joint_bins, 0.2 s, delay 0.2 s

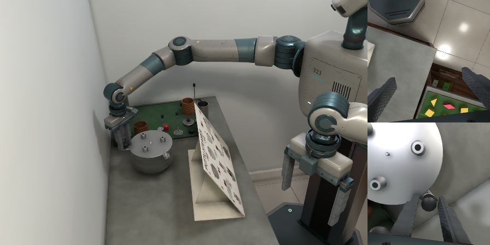R joints 89 54 -105 61 -83 75 -101, 682 -564 129, 0 0 -100, 95 30 0, 37. L joints 113 47 -95 109 -71 97 -118, 548 251 398, 0 0 -100, 0 100 0, 128. Torso joints 752. Base. Camera 1094 558 1050, -44 -69 -58, -82 57 -5

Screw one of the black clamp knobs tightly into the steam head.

126 129 132 131 124 128 63 0 128 128 128 128 128 128 128 255 128 128 128 128
